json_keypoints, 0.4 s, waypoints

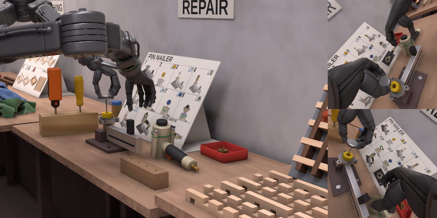R 512 -205 147, 0 0 -100, 89 46 0, 52, tips 12 7 105, 18 71 106, 3 71 105, -11 72 102, -23 73 91. L 492 -54 158, 0 -1 -100, -89 45 0, 23, tips 12 -20 105, 18 -56 105, 3 -55 105, -11 -49 102, -23 -52 91. Base. Camera -239 -1509 422, 53 82 -19, 84 -54 0
{"right": {"points": [512.1, -205.1, 267.0, 480.6, -221.9, 146.9, 544.1, -188.5, 147.0], "thumb": [12.4, 6.8, 104.6], "index": [18.2, 71.0, 105.7], "middle": [3.4, 71.3, 105.2], "ring": [-10.6, 72.0, 102.0], "little": [-22.8, 73.4, 91.5]}, "left": {"points": [492.2, -52.7, 278.0, 472.6, -44.6, 158.0, 510.9, -63.7, 158.1], "thumb": [12.1, -20.4, 104.6], "index": [17.6, -56.2, 105.3], "middle": [3.4, -55.3, 104.9], "ring": [-10.5, -49.3, 102.2], "little": [-23.4, -51.8, 91.4]}, "base": [0.0, 0.0, 0.000]}

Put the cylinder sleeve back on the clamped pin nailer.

{"right": {"points": [512.0, -205.2, 267.0, 480.4, -222.0, 147.0, 544.1, -188.5, 147.1], "thumb": [12.5, 6.8, 104.6], "index": [18.2, 71.2, 105.7], "middle": [3.5, 71.4, 105.2], "ring": [-10.5, 72.3, 101.7], "little": [-22.7, 73.6, 91.4]}, "left": {"points": [492.4, -52.9, 245.7, 479.6, -48.2, 125.7, 504.5, -60.6, 125.8], "thumb": [14.1, -38.3, 99.6], "index": [17.0, -43.6, 101.6], "middle": [3.9, -50.7, 103.1], "little": [-23.3, -51.7, 91.4]}}
